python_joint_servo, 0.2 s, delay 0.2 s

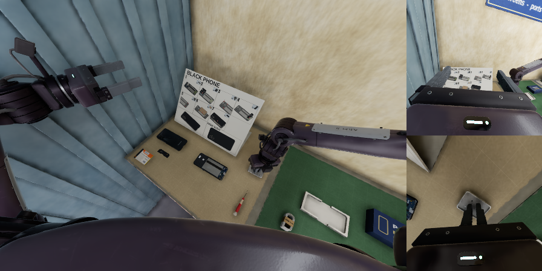R joints 88 47 -119 105 -61 -9 -46, 417 -221 869, 0 0 -100, 21 -98 0, 9. L joints 0 41 42 133 -67 13 -102, 460 236 1303, 69 -72 -7, -71 -70 7, 110. Torso joints 812. Base. Head 5 54. Camera 128 7 1514, 58 5 -81, 9 -100 0
right.servo_j([1.534, 0.826, -2.081, 1.836, -1.056, -0.164, -0.811])
right.gripper.move(0.009)
left.servo_j([-0.001, 0.720, 0.734, 2.325, -1.172, 0.224, -1.775])
left.gripper.move(0.110)
torso.move(0.812)
base.move(0.000, 0.000, 0.000)
head.move(0.089, 0.942)

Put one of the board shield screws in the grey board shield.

right.servo_j([1.535, 0.825, -2.080, 1.835, -1.058, -0.163, -0.809])
right.gripper.move(0.006)
head.move(0.091, 0.943)
